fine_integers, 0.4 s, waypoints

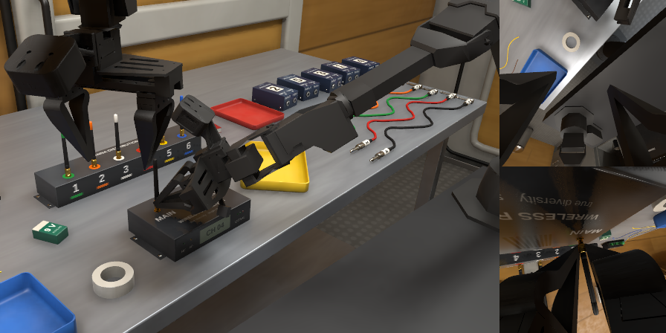R 386 82 912, 68 47 -56, -57 82 0, 8. L 280 208 1063, -3 -2 -100, -86 -52 4, 66. Camera -161 445 1305, 63 -63 -46, -69 -72 5
38578,8187,91197,-6535,20813,3440,844,27960,20753,106290,27079,-15284,-306,6600

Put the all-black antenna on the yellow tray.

38666,8071,91363,-9349,19867,4784,632,27971,20736,106296,27081,-15282,-303,6600
